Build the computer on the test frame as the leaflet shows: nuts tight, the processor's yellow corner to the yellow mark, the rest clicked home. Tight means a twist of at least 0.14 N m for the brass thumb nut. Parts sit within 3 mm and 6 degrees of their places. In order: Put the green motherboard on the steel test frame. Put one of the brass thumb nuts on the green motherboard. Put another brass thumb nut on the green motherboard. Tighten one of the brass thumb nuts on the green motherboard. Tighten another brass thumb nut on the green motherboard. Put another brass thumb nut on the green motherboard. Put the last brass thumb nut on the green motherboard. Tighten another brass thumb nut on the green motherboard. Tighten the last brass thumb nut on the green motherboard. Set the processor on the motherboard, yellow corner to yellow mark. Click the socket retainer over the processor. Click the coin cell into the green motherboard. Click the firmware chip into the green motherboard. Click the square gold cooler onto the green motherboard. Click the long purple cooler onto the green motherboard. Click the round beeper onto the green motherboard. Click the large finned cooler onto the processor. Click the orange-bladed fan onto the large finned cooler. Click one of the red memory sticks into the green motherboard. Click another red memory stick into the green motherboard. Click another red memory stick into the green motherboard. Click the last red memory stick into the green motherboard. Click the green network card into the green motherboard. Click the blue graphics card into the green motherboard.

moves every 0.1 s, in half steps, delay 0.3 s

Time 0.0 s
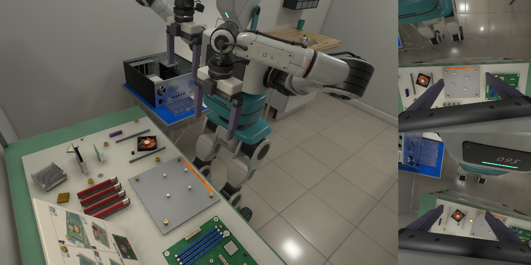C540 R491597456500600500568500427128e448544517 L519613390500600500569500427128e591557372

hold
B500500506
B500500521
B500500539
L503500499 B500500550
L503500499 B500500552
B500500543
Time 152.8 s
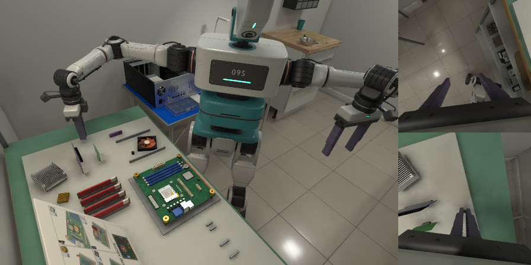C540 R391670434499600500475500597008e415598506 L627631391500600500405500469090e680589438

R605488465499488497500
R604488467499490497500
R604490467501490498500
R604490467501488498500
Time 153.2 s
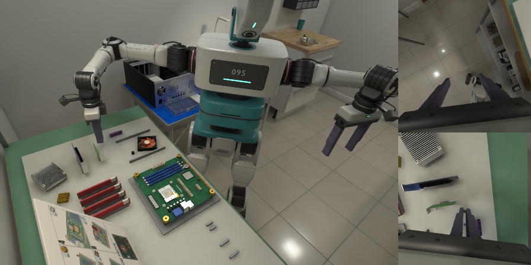C540 R413667426499600500467500594008e413598503 L628631391500600500405500469090e680588438

R603490468501488498500
R604490471499490497500
R604490471499490497500
R604490471500488500500
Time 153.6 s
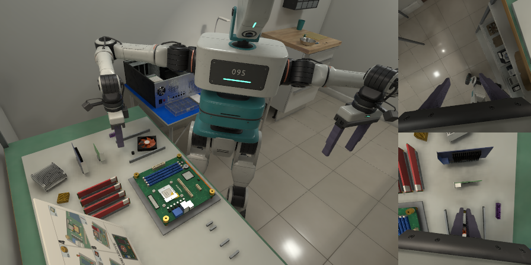C540 R439664418499600500458500591008e409594487 L628631391500600500405500469090e680588439

R604490471500488500500e509472387
R604490471501490498500e515468388
R604488473499490497500e528468388
R606490474499488497500
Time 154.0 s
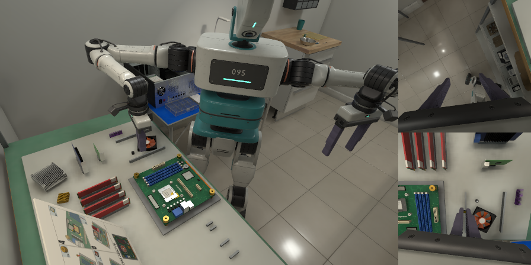C540 R459662413499600500452499588008e408591471 L627631391500600500405500469090e680588439

R603492475501488498500
R595508478501490498500
R579522480499492497500
R546528488
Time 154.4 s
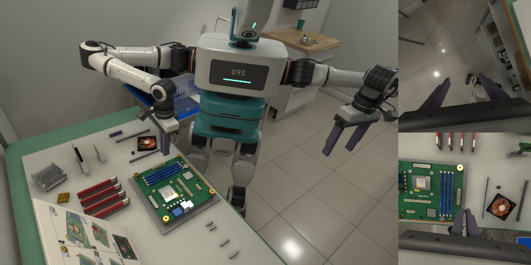C540 R485660406499600500444499583008e418583439 L628631391500600500405500469090e680589438

R515524495498498499500
R500516500
hold
hold
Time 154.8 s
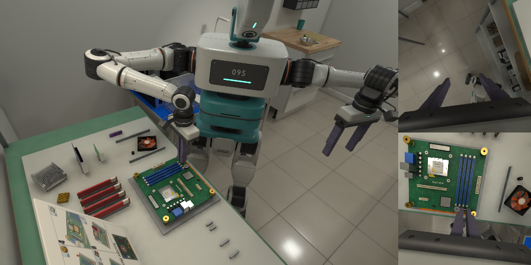C540 R496664403500600500441500581008e425584427 L628631391500600500405500469090e680588438

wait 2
R497502501502498501500
R497504501
R499506502
hold
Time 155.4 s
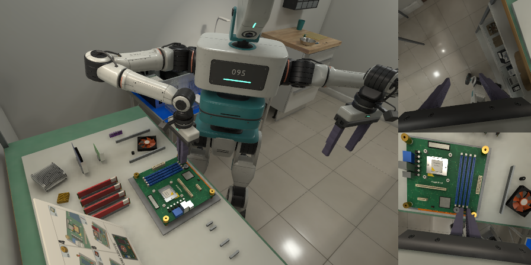C540 R496666403500600499440500580008e425585427 L627631391500600500405500469090e680589439

R500508500
R500510500
R500510500501500498500
hold
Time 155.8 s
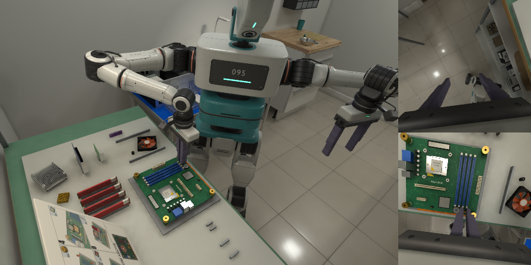C540 R495666404499600500440500580008e425585427 L628631391500600500405500469090e680588439

hold
R499508502
R500506500
R500502500
R500500500
hold
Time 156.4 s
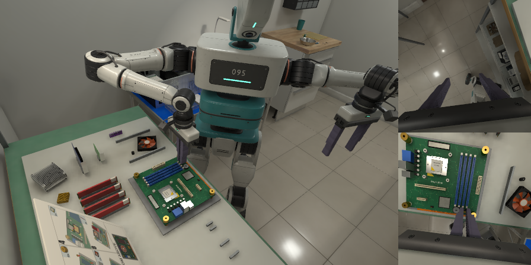C540 R495666404500600500440500580008e425585427 L628631391500600500405500469090e680589439

R500498500
hold
R500500500
hold
hold
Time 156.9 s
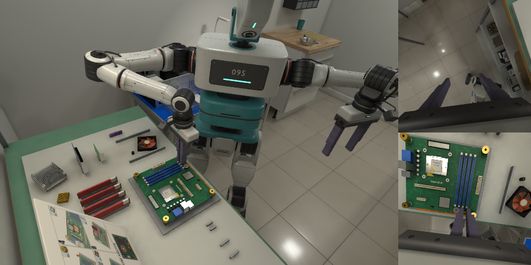C540 R495666404500600500440500580008e425585427 L628631391500600500405500469090e680589438

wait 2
R502502501
R502504501
R499504502
R500504500
R500506500
hold
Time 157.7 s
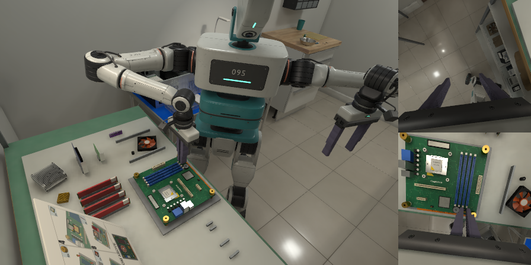C540 R496666404500600500440500580008e425586427 L628631391500600500405500469090e680589438

hold
hold
R500508500
R499516502
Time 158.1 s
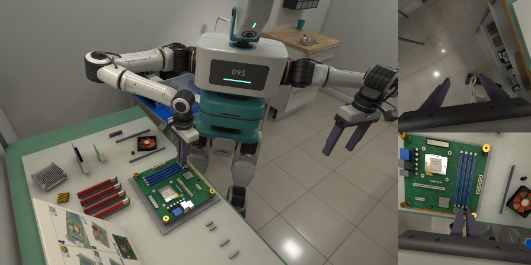C540 R496667404500600500440500580008e425586427 L628631391500600500405500469090e680589438

R497522501e503504497
R497528501
R497530501
hold
hold
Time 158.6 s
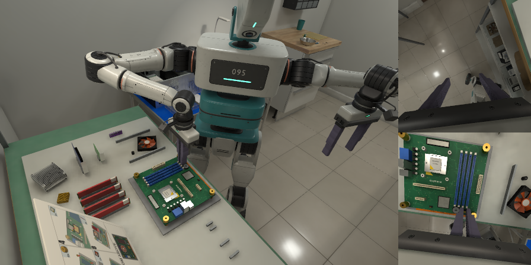C540 R496668404500600499440500580008e425586427 L628631391500600499405500469090e680588439

R499516502
R499504502
R499500502
R500500500500500500510
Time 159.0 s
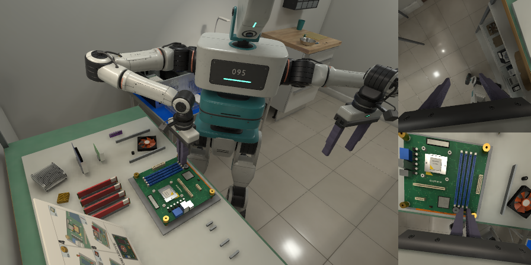C540 R496668404500600500440500580008e425586427 L628631391500600500405500469090e680589439

R500500500499500502506
hold
hold
hold
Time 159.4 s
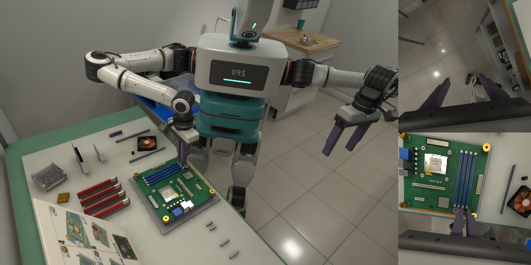C540 R496668404500600500440500580008e425586427 L627631391500600500405500469090e680589438

R499502502
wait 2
R499472502
R494446500
R465454486500504500500
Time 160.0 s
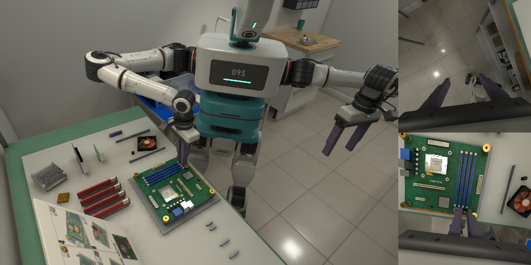C540 R496667404500600499440500580014e426585426 L628631391500600500405500469090e680589438

R432478470500508500514
R411492460500510500500
R402496454500512500528e465506559
R398496452500512500500e471502555
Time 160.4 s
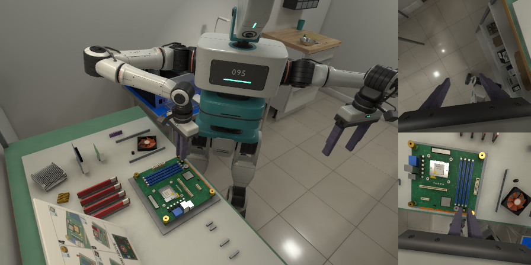C540 R493659403499600500441500580014e423582430 L628631391500600500405500469090e680589438

R398496454500512500500
R398498454499512502500
R398498452499512502500
R400500453499512502500
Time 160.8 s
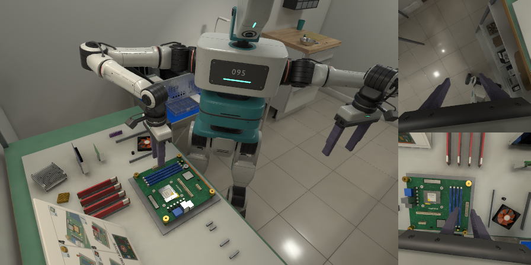C540 R469658392501600500449500586042e414584445 L628631391500600500405500469090e680589439

R400504455499512502500
R400506455499512502500
R398508452499512502500
R398508452499512502500e507498483
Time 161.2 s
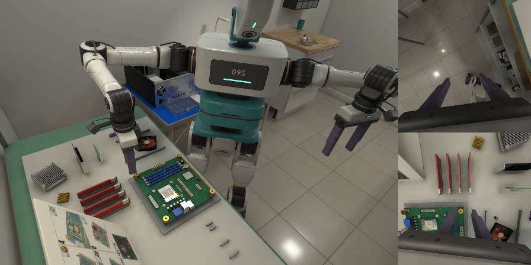C540 R447658382501600500457500590042e413586449 L628631391500600500405500469090e680589439

R400508453499512502500e511496472
R400510453499512502500
R402516454499512504500
R410524455497510503500
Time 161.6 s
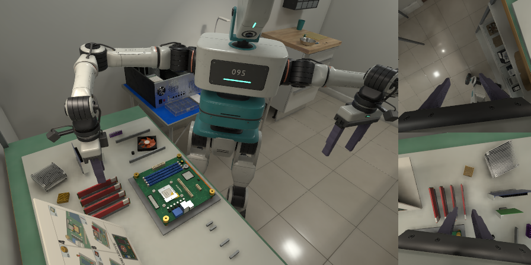C540 R424659372501600501465499594042e414586445 L627631391500600500405500469090e680589439

R424532463497508501500
R457532478
R487526488
R502516494499500504500
